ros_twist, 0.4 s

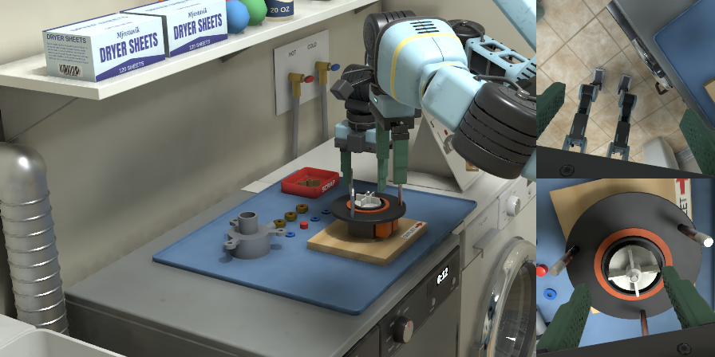R 403 -386 136, 0 0 -100, -79 61 0, 68. L 431 -20 306, 0 0 -100, 0 -100 0, 110. Base. Camera 735 1301 794, -8 -93 -35, -99 10 -5

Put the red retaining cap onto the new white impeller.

right_twist: {linear: {x: 0.156, y: -0.116, z: -0.028}, angular: {x: 0.01, y: 0.00, z: 0.55}}
right_gripper: {position: 0.032}
left_twist: {linear: {x: 0.000, y: 0.000, z: 0.000}, angular: {x: 0.00, y: 0.00, z: 0.00}}
left_gripper: {position: 0.110}
cmd_vel: {linear: {x: 0.000, y: 0.000}, angular: {z: 0.000}}
